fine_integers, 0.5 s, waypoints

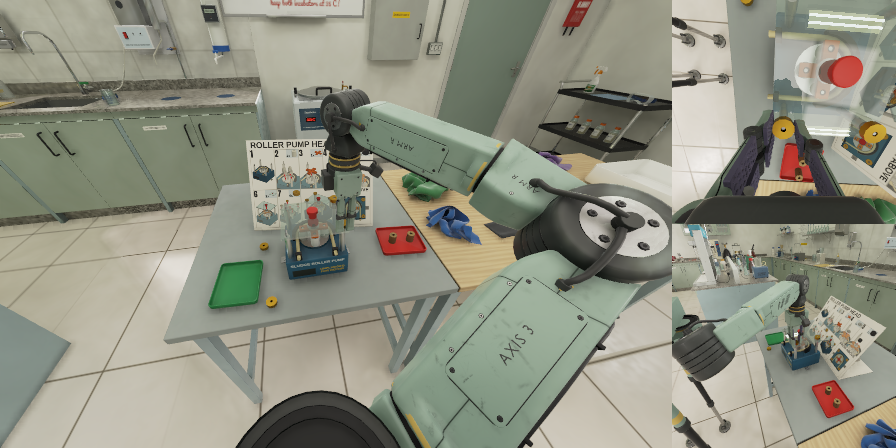R 659 -107 960, 0 0 -100, 100 7 0, 25. Base. Camera 239 -15 1311, 75 -13 -65, -18 -98 0
65925,-10673,95952,21390,23002,34,2532,0,0,0

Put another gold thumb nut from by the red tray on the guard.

65792,-10627,95954,10187,29733,-4,4055,-6,-3,1
